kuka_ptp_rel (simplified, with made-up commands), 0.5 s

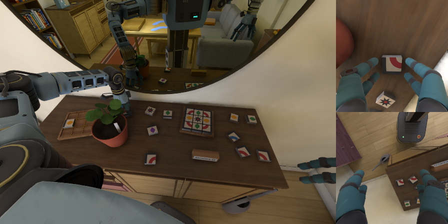R joints -12 113 19 127 -69 81 132, 364 -303 231, 0 0 -100, 0 100 0, 112, tips 19 -66 131, 19 66 131, -19 66 131, -19 -66 131. L joints 85 76 -106 88 -90 69 53, 447 460 35, 0 0 -100, 76 65 0, 55, tips 19 36 131, 19 -36 131, -19 -36 131, -19 36 131. Torso joints 802. Base. Head 26 50. Camera 122 35 588, 58 29 -77, 44 -90 0

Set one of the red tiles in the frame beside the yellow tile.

R: PTP_REL {A1 0.06, A2 -0.04, A3 -0.03, A4 0.03, A5 -0.02, A6 0.03, A7 0.01}
L: PTP_REL {A1 -0.85, A2 -0.46, A3 -0.09, A4 -0.58, A5 -0.02, A6 -0.92, A7 -0.07}
L: GRIP(28.0)
L: SET_thumb({thumb_x 0.0, thumb_y -13.7, thumb_z -1.9})
L: SET_index({index_x 0.0, index_y 17.0, index_z -2.7})
L: SET_middle({middle_x 0.0, middle_y 17.3, middle_z -2.7})
L: SET_ring({ring_x 0.0, ring_y -17.8, ring_z -2.7})
